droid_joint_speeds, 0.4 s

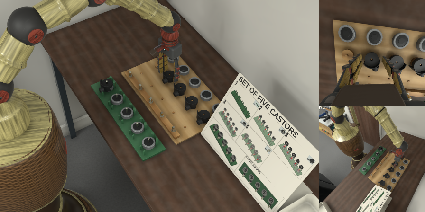R joints -23 44 26 68 0 41 -5, 669 269 41, 0 0 -100, 46 -89 0, 67. Torso joints 259. Base. Camera 314 -1071 1491, 14 62 -77, 97 -23 -1

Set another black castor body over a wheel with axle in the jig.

[0.00, 0.00, 0.00, 0.00, 0.00, 0.00, 0.00, 0.79, 0.000, 0.000, 0.000, 0.000]
